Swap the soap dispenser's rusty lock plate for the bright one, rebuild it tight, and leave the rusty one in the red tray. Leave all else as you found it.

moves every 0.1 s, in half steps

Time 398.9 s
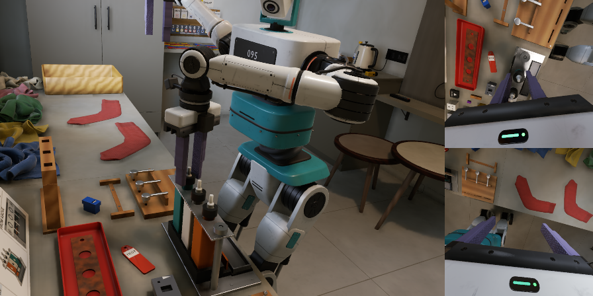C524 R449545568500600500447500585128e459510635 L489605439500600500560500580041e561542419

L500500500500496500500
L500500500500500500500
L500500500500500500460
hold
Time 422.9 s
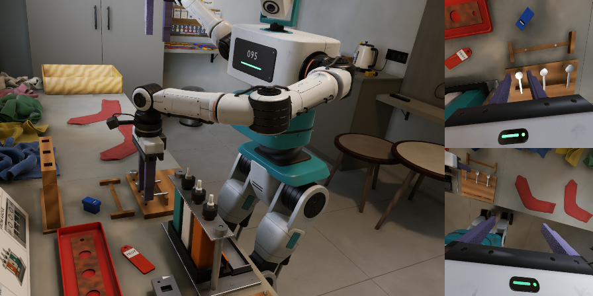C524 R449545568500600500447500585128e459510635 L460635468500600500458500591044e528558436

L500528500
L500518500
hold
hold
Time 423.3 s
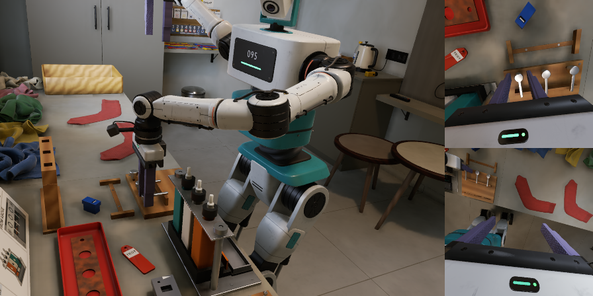C524 R449545568500600500447500585128e459510635 L460639468500600500458500591044e528560436

hold
L500500500500500500460
L500500500500500500460
L500500500500500500460
hold
L500500500500500500469
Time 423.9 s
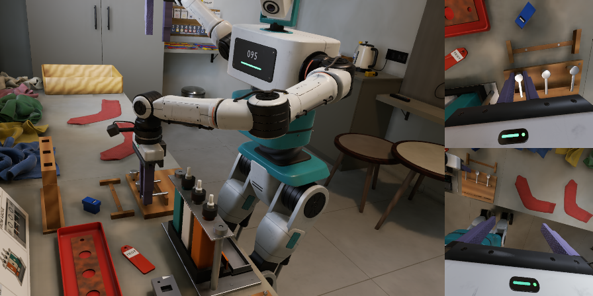C524 R449545568500600500447500585128e459510635 L460639468500600500458500591022e528560436

hold
L500488500
L500470500
L500446498
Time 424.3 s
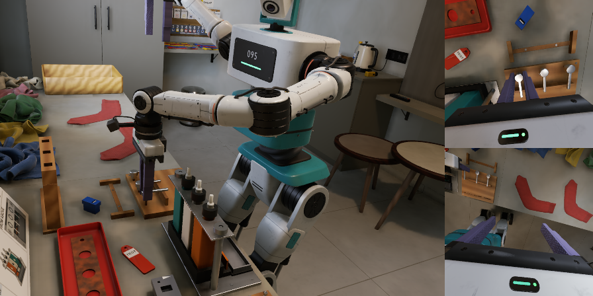C524 R449545568500600500447500585128e459510635 L460634468500600500458500591022e528559436

L500428498
L505410493
L515394482
L522382473
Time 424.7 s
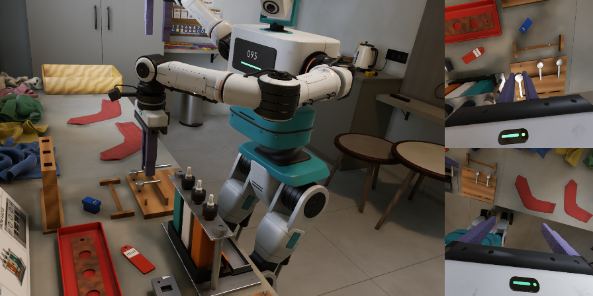C524 R449546568500600500447500585128e459510635 L462616466500600500458500591022e530549434

L525378467
L532386458
L544400443
L559428425
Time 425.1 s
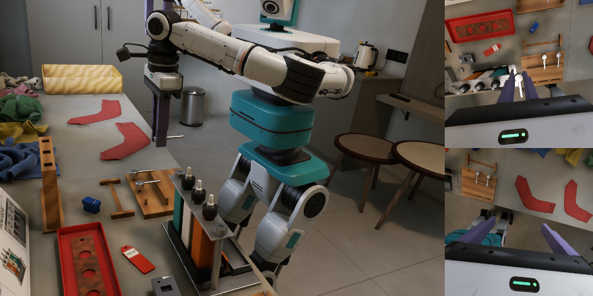C524 R449546568500600500447500585128e459510635 L469591456500600500458500591022e538538429

L571464407
L578490398e590500462
L579498396e593502468
L579500396
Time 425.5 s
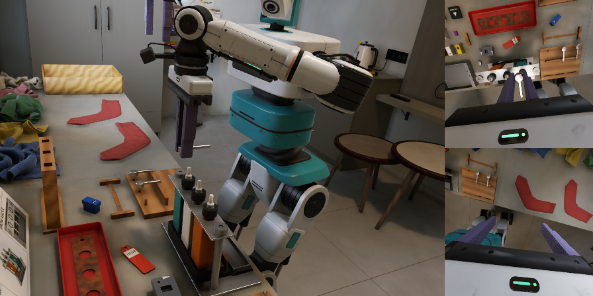C524 R449545568500600500447500585128e459510635 L486586434499600501458499591022e558537421

L579500396498498498500
L571510407
L556526429
L534536454
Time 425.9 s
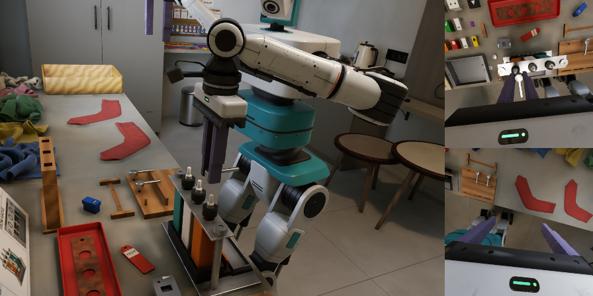C524 R449545568500600500447500585128e459510635 L502590413500600501457499590022e573541417

L513536482
L501526496
L498512500
hold
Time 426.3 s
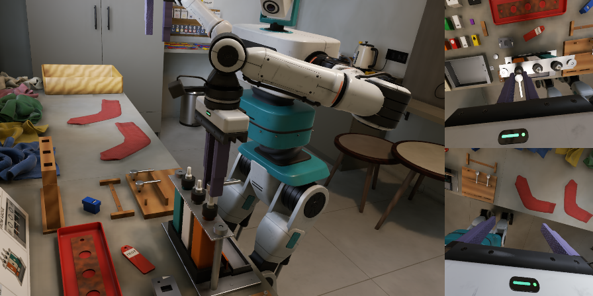C524 R449545568500600500447500585128e459510635 L502594411500600500457500590022e575543417

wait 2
L500502502
L500504502
hold
L500504500
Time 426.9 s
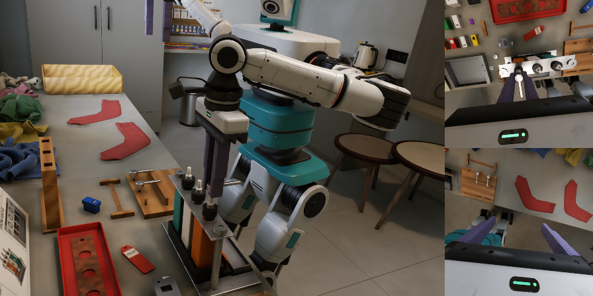C524 R449545568500600500447500585128e459510635 L502595412500600500457500590022e575543417

L500504500
L498506500
L498506500
L500506502
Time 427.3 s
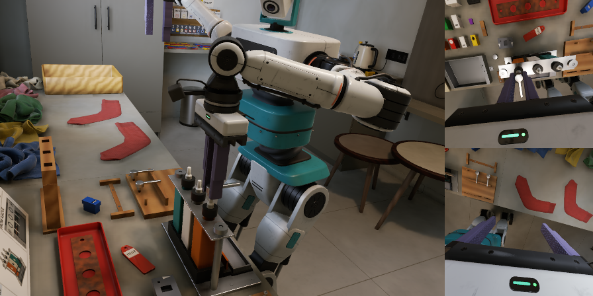C524 R449545568500600500447500585128e459510635 L502596412500600500457500590022e575544417

hold
hold
hold
L500518500
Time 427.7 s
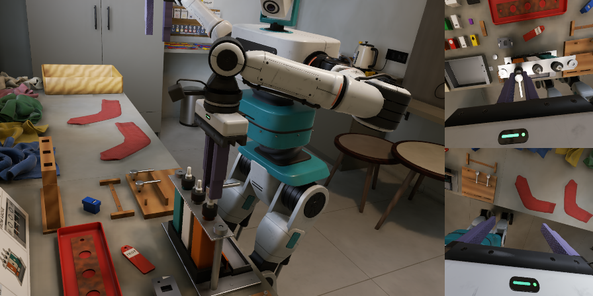C524 R449545568500600500447500585128e459510635 L502596412500600500457500590022e576544417

L500530500
L502532500
L502536500
L502530500
L502528500
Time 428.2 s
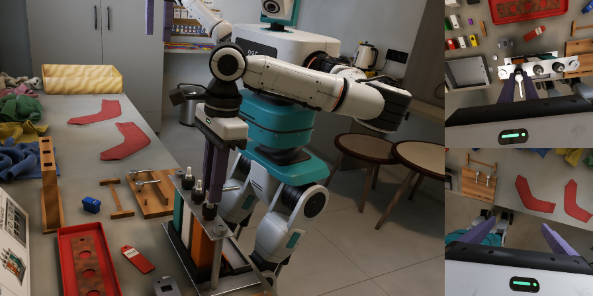C524 R449545568500600500447500585128e459510635 L502598412499600499457501590022e576545417

L502518500
L502506500
L502500500
L500494500
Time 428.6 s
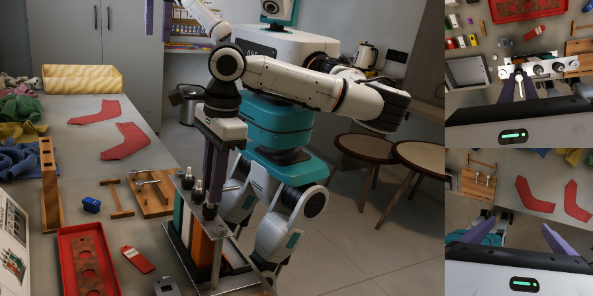C524 R449546568500600500447500585128e459510635 L502598412500600500457500590022e576545417

hold
L500494500
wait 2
L500500500
hold
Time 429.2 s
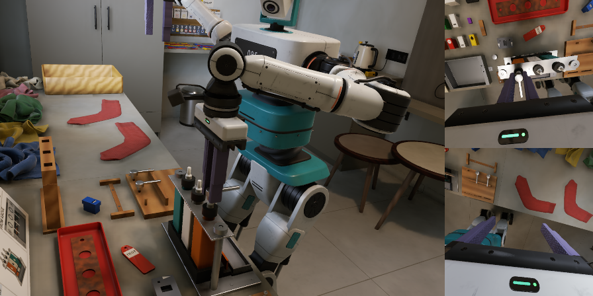C524 R449545568500600500447500585128e459509635 L502598412500600500457500590022e576545417

hold
hold
L500500500500500500522
hold
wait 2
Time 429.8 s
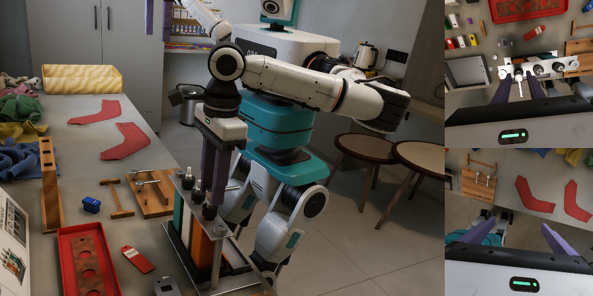C524 R449545568500600500447500585128e459510635 L502598412500600500457500590044e576545417

hold
hold
L500490502
L502468502
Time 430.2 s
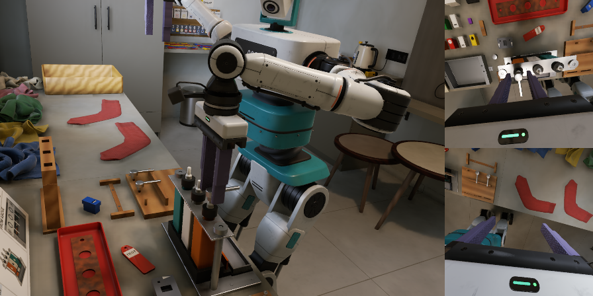C524 R449545568500600500447500585128e459510635 L502596412500600500457500590044e576544417

L492450511
L473448539
L453460566
L438480586
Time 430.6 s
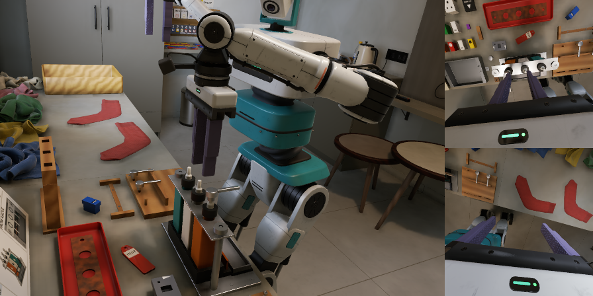C524 R449545568500600500447500585128e459510635 L495586422500600500457500590044e569540418

L430494600
L428500603
L428502603e418488527
L428506603e419486533
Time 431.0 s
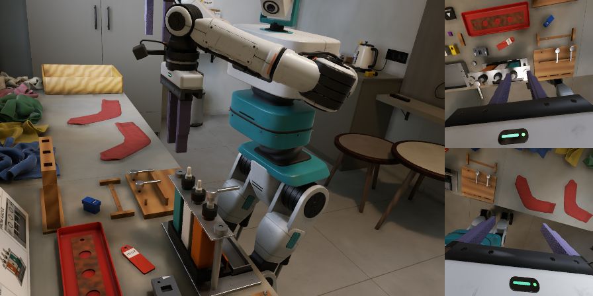C524 R449546568500600500447500585128e459510635 L479586445501600499457501590044e550538423

L430516600
L433538594
L440564585502502502500
L448584574
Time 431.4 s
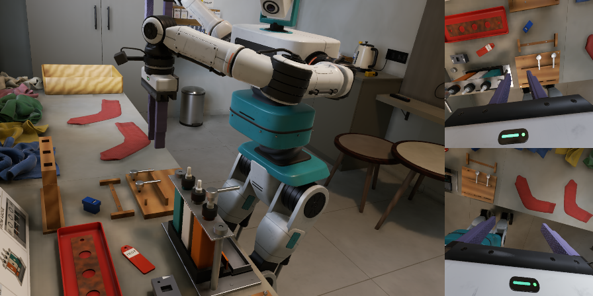C524 R449545568500600500447500585128e459510635 L465597466501600500458501591044e533540432

L453596564
L455600563
L457598561
L463596551
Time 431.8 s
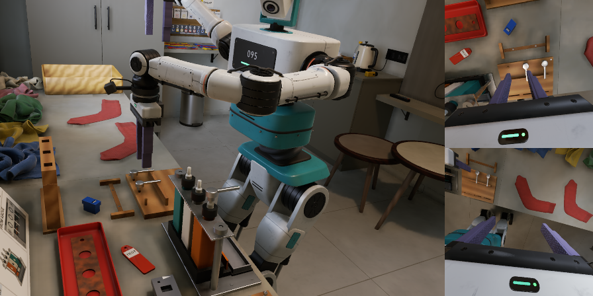C524 R449545568500600500447500585128e459510635 L456619480501600500458500591044e522550441

L471586538
L485568520
L495546505
L498520500
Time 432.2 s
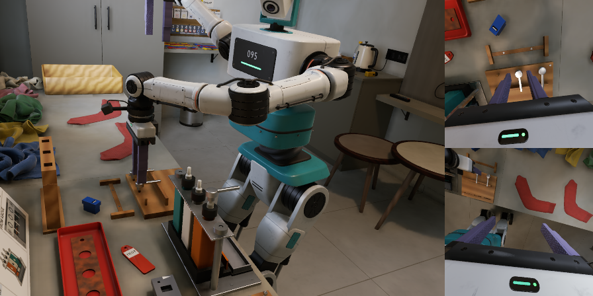C524 R449545568500600500447500585128e459510635 L453631484500600500458500591044e518558447

L500504498
hold
hold
L502514500
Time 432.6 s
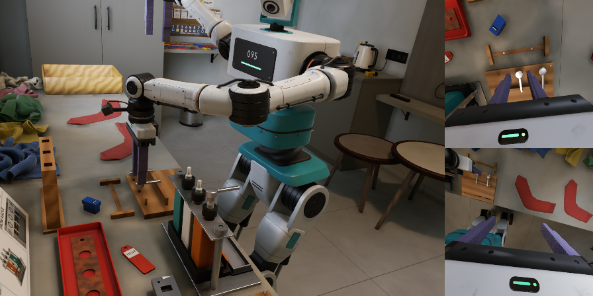C524 R449545568500600500447500585128e459510635 L453632484500600500458500591044e518558446

L502528500
L502532500
L500528500
L500516500
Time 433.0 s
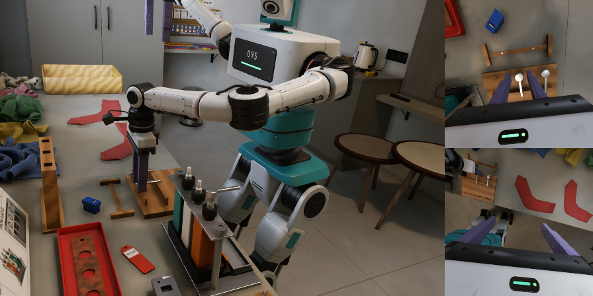C524 R449545568500600500447500585128e459510635 L453639484500600500458500591044e518561447

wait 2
L500500500500500500460
L500500500500500500460
L500500500500500500460
hold
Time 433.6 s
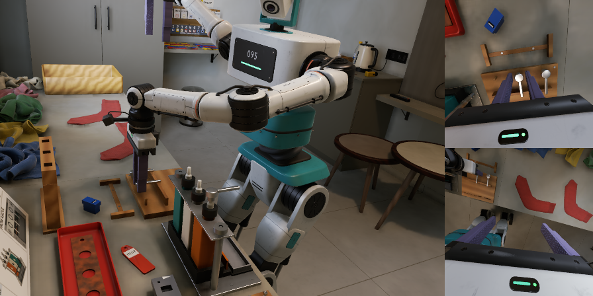C524 R449545568500600500447500585128e459510635 L453639484500600500458500591025e518561447

L500500500500500500464
hold
L500498500
L500482500
L500460500
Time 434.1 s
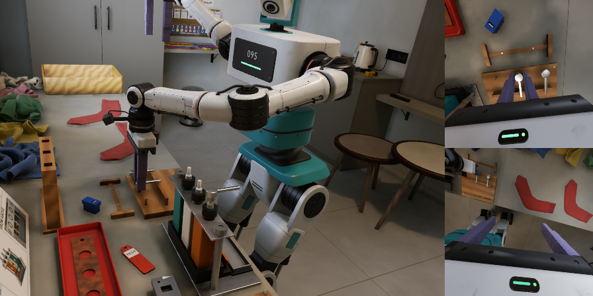C524 R449546568500600500447500585128e459510635 L453638484500600500458500591022e518561447

L500440498
L505426495
L517414478
L530406460
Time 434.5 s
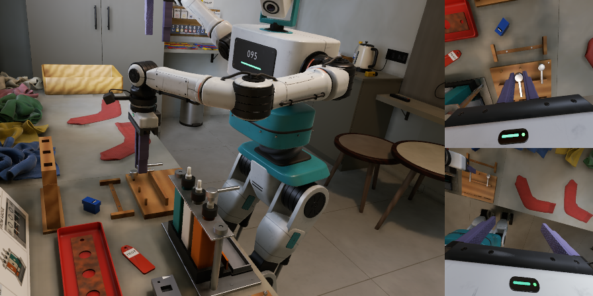C524 R449546568500600500447500585128e459510635 L455621481499600500458500591022e520553443

L542404445
L547404438
L549404436
L551408434
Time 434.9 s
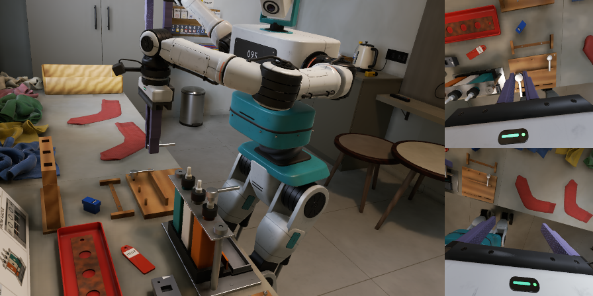C524 R449546568500600500447500585128e459510635 L464600468499600500458499591022e531543433

L557424423
L564442412
L569468404
L574488403e588500463
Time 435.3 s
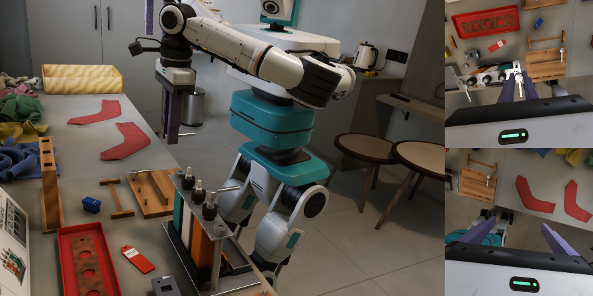C524 R449545568500600500447500585128e459510635 L478586449499600500458499591022e547538424

L574498401e589502470
L572502403
L559518421498498498500
L542532445
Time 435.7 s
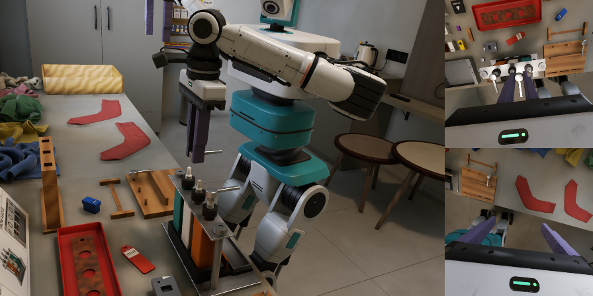C524 R449545568500600500447500585128e459510635 L493588429500600501457499590022e565540418

L520538472
L505532493
L498518502
hold
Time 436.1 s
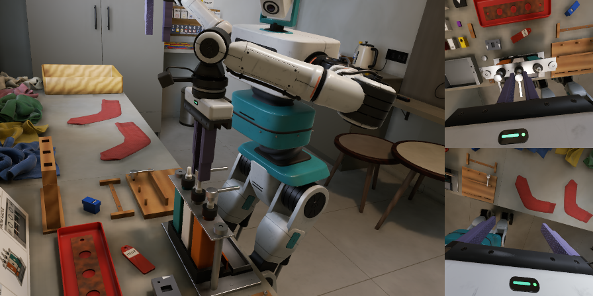C524 R449545568500600500447500585128e459510635 L496594425500600500457500590022e569543418

L500500500
hold
L500500500
L500502502500498500500
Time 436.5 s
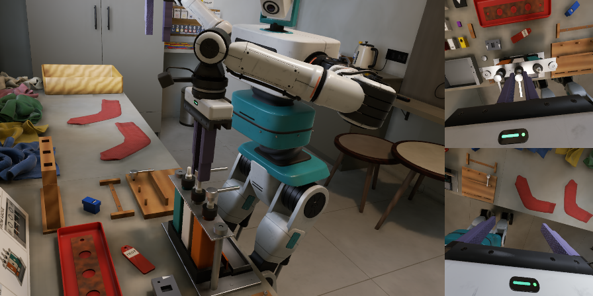C524 R449545568500600500447500585128e459510635 L496594425500600500457500590022e569543418

L500504502500496500500
L500504500
L500504498
L500504500
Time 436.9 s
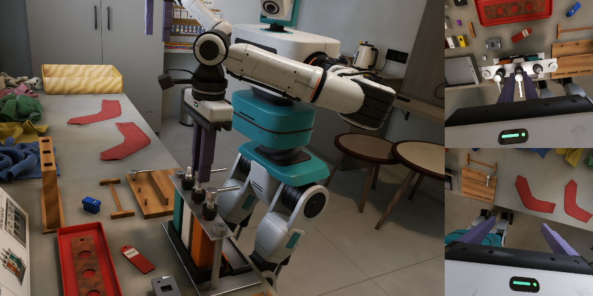C524 R449545568500600500447500585128e459510635 L496595425500600500455500590022e569543418

L500506500
L500508500
L500508500
hold
hold
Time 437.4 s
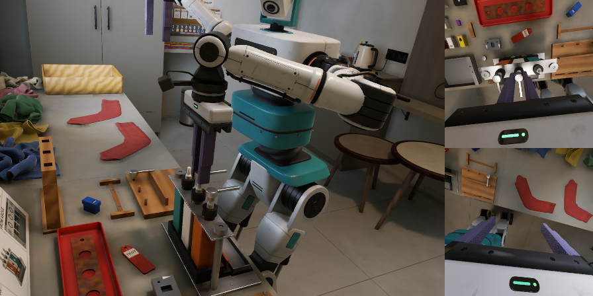C524 R449545568500600500447500585128e459510635 L496596425500600500455500590022e569544418

L500518500
L500530500
L502534500
L502538500
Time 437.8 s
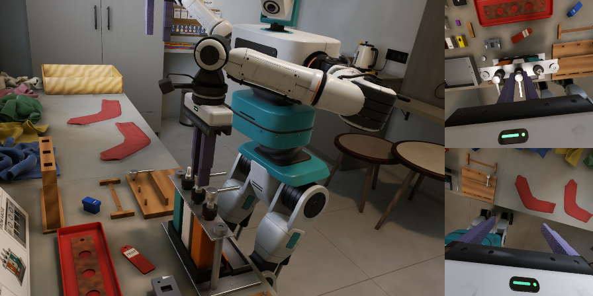C524 R449545568500600500447500585128e459510635 L496598425499600499455500590022e569545418

hold
hold
L502518500
L502508500
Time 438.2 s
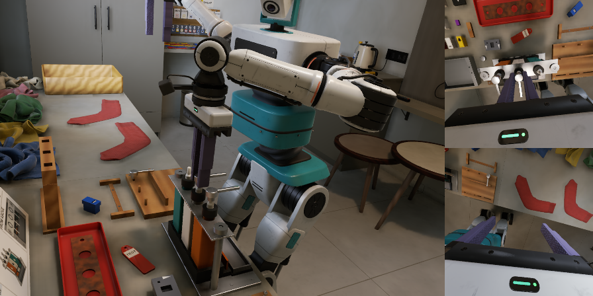C524 R449546568500600500447500585128e459510635 L496598425499600499455500590022e569545417

L502500500
L502494500
hold
hold
L500500500
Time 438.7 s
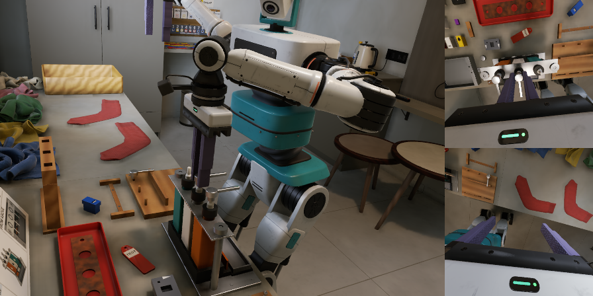C524 R449545568500600500447500585128e459510635 L496598425500600500456500590022e569545418

hold
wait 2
L500500500500500500522
hold
hold
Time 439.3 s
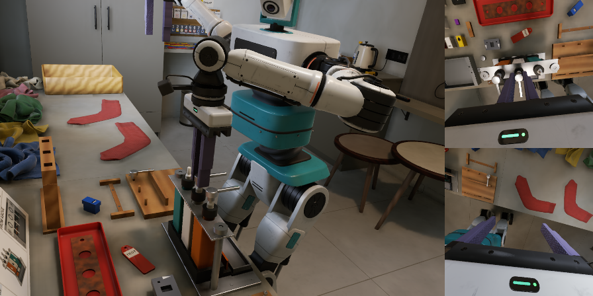C524 R449545568500600500447500585128e459510635 L496598425500600500456500590022e569545418

hold
hold
hold
L502498500
L502480500
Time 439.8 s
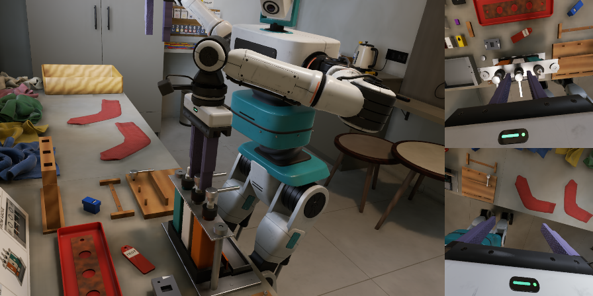C524 R449545568500600500447500585128e459510635 L496598425500600500456500590044e569545418

L498458502
L483448524
L465452552
L445470577500502500500e433468517
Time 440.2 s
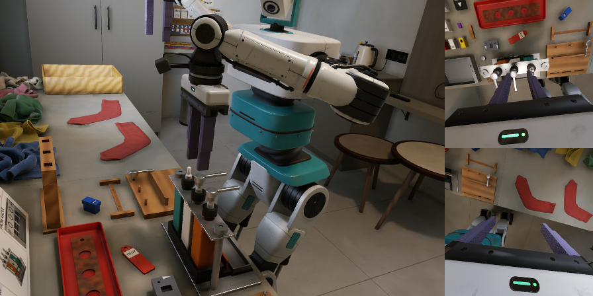C524 R449545568500600500447500585128e459510635 L492587431500600500456500590044e563541419

L433490594e424466524
L430502600e419476529
L430508602
L432522598
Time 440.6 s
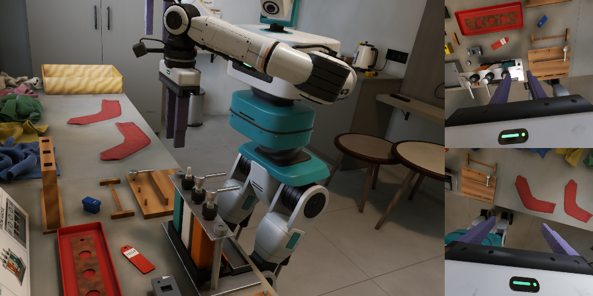C524 R449545568500600500447500585128e459510635 L477587453500600500456501590044e545535426

L435538594
L438556586502502500500
L442570583
L445576579
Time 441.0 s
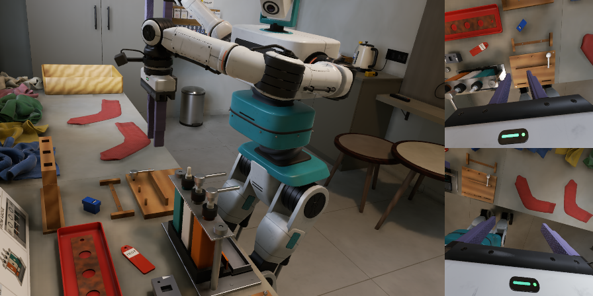C524 R449545568500600500447500585128e459510635 L464598473501600500457500590044e528540436

L445578577
L443578579
L443578577500502502500
L450578570
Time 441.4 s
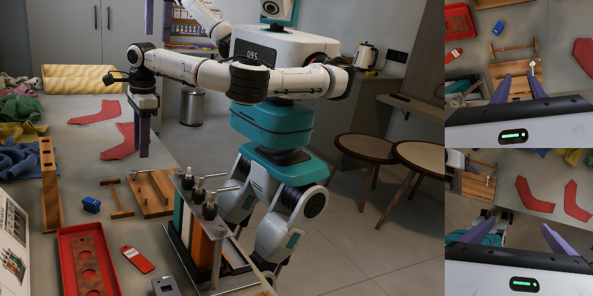C524 R449545568500600500447500585128e459510635 L451616491501600500457501590044e514548450

L460578559
L473566537
L488552513
L496532501
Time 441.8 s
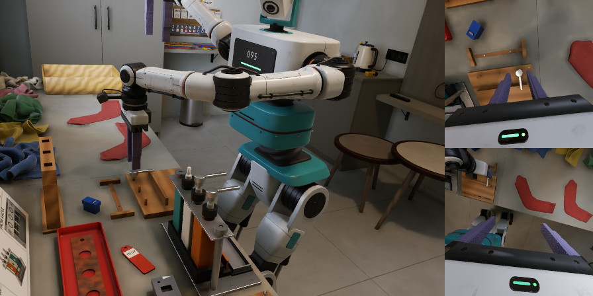C524 R449545568500600500447500585128e459510635 L445630499501600500458501591044e509556460

hold
hold
hold
L502514498
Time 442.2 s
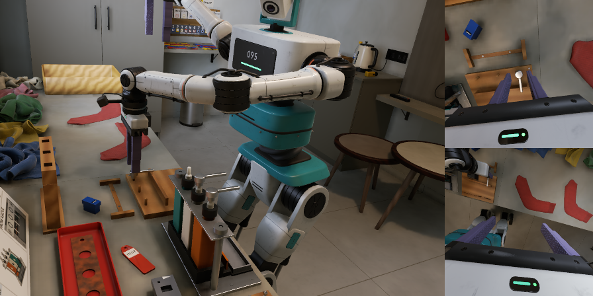C524 R449545568500600500447500585128e459510635 L445632499500600500458500591044e509556460

L502528498
L502532500
L500528500
L500516500
